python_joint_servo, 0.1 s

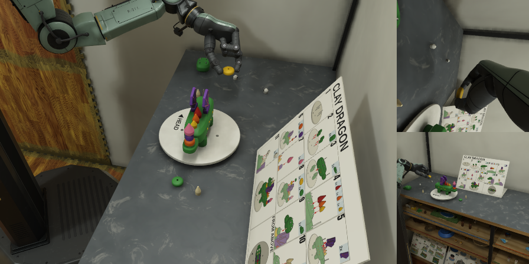R joints -1 10 92 -54 -67 -7, 631 -184 121, -10 -83 -55, 99 -12 0, 17, tips 20 31 149, 20 80 150, 8 53 79, -13 49 71. Torso joints 704. Base. Camera 251 -992 715, 24 68 -69, 94 -34 -1
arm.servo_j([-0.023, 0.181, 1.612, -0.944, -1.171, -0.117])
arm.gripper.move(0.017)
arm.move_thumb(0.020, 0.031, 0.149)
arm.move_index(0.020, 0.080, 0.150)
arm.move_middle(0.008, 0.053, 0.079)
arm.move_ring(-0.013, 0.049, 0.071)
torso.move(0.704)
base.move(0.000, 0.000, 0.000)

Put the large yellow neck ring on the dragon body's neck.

arm.servo_j([0.005, 0.178, 1.698, -0.966, -1.286, -0.143])
arm.gripper.move(0.001)
arm.move_thumb(0.021, 0.041, 0.147)
arm.move_index(0.021, 0.071, 0.148)
arm.move_middle(0.008, 0.054, 0.077)
arm.move_ring(-0.013, 0.050, 0.069)
